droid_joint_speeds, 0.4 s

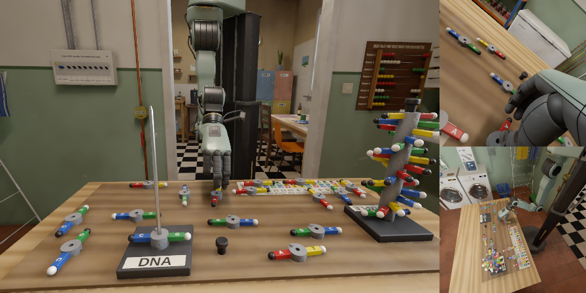R joints -54 -5 132 -3 -90 3, 322 344 78, 1 -1 -100, 65 76 0, 30, tips 20 32 149, 31 81 150, 8 81 150, -13 48 80. Torso joints 687. Base. Camera 742 772 342, -68 -69 -26, -72 70 1

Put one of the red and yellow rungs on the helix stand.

[-0.76, -0.18, 0.13, -0.40, -0.05, 0.60, 0.74, 0.000, 0.000, 0.000, 0.000, 0.000, 0.000, 0.000, 0.000, 0.000, 0.000, 0.000, 0.000, 0.000, 0.000, 0.000, 0.000]
